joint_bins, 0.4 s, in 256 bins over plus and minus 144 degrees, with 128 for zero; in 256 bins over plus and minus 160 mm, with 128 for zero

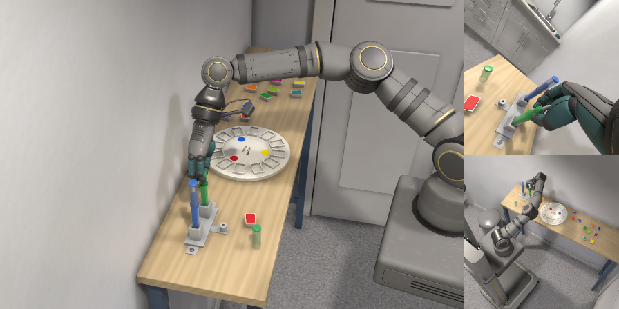R joints 24 62 68 62 -22 68 -65, 560 175 124, 0 0 -100, 3 100 0, 6, tips 13 31 104, 20 51 105, 5 49 104. Torso joints 519. Base. Camera 165 925 837, 31 -72 -61, -92 -39 -1

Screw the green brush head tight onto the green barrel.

119 104 107 148 126 102 178 0 129 129 128 128 129 128 128 128 128 128 128 128 128
